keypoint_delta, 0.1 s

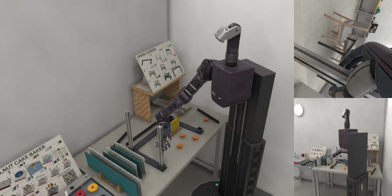R 15 984 1128, -56 49 -67, 80 12 -58, 36, tips 13 15 104, 18 63 105, 3 64 105, -11 64 103, -23 66 92. Base. Camera 1157, -3 50 87, 100 7 0

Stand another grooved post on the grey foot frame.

R502500503503500497496499502t500501500i500501500m500501500r501499500l500499500 B500500500
